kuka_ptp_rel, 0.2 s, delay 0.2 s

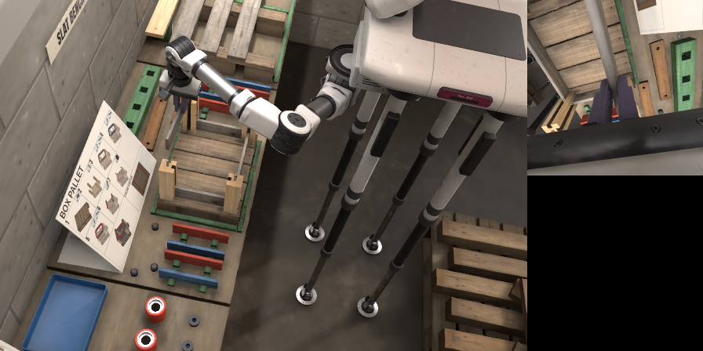R joints -72 106 80 101 72 96 -118, 700 163 298, 0 0 -100, 100 -6 0, 9. Torso joints 683. Base. Camera 413 1268 1583, 0 -59 -81, -98 -17 12

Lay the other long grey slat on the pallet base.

PTP_REL {A1 -0.06, A2 -0.01, A3 -0.01, A4 -0.06, A5 0.01, A6 0.02, A7 0.12}
GRIP(0.0)
